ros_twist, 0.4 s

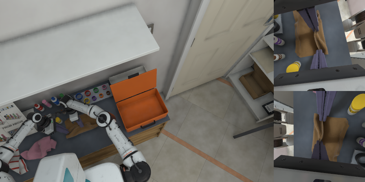R 479 19 41, -36 0 -93, 93 -2 -36, 3. L 476 129 35, -29 -34 -90, -95 1 30, 2. Base. Camera 63 -234 1281, 38 -15 -91, -38 -93 -1

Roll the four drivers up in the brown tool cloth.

right_twist: {linear: {x: 0.005, y: -0.001, z: -0.009}, angular: {x: 0.01, y: 0.03, z: 0.00}}
right_gripper: {position: 0.003}
left_twist: {linear: {x: 0.005, y: 0.000, z: -0.012}, angular: {x: -0.01, y: 0.02, z: 0.00}}
left_gripper: {position: 0.003}
cmd_vel: {linear: {x: 0.000, y: 0.000}, angular: {z: 0.000}}
